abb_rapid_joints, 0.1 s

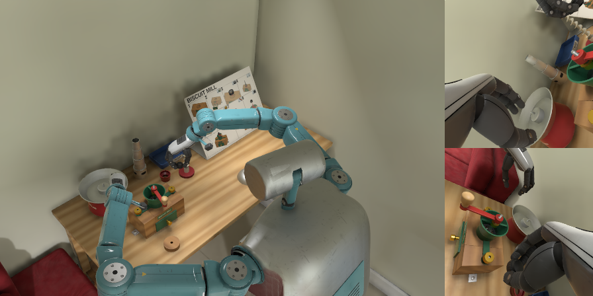R joints 117 21 -91 78 95 -59 8, 626 -14 208, 1 -1 -100, 63 78 0, 21, tips 16 28 125, 21 63 125, 4 65 125. L joints 116 56 -99 99 67 -35 18, 680 239 203, 44 1 -90, -74 57 -36, 40, tips 15 -19 124, 21 -74 125, 4 -74 125. Torso joints 173. Base. Camera -279 704 1290, 52 -55 -66, -71 -70 2
T_ROB_R: MoveAbsJ [117.3,20.7,-91.3,78.0,95.0,-58.9,7.6], vmax, fine, tool0;
T_ROB_R: g_MoveTo 20.9;
T_ROB_R: Set_thumb [15.8,28.4,124.5];
T_ROB_R: Set_index [21.3,63.4,125.3];
T_ROB_R: Set_middle [3.9,65.2,125.1];
T_ROB_L: MoveAbsJ [116.5,56.3,-99.1,99.0,66.9,-34.7,17.5], vmax, fine, tool0;
T_ROB_L: g_MoveTo 39.5;
T_ROB_L: Set_thumb [15.0,-19.4,124.3];
T_ROB_L: Set_index [21.4,-73.8,125.4];
T_ROB_L: Set_middle [3.7,-74.1,125.3];
Set_torso [173.1];
Set_base [0.0,0.0,0.0];

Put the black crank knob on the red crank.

T_ROB_R: MoveAbsJ [117.7,11.8,-90.3,71.3,93.7,-59.7,10.3], vmax, fine, tool0;
T_ROB_R: g_MoveTo 6.0;
T_ROB_R: Set_thumb [17.0,36.3,122.9];
T_ROB_R: Set_index [20.9,57.7,123.7];
T_ROB_R: Set_middle [4.0,63.7,124.6];
T_ROB_L: MoveAbsJ [116.5,56.3,-99.1,99.0,67.0,-34.7,17.5], vmax, fine, tool0;
T_ROB_L: g_MoveTo 39.8;
T_ROB_L: Set_thumb [14.9,-18.6,124.3];
Set_base [0.0,0.1,0.0];
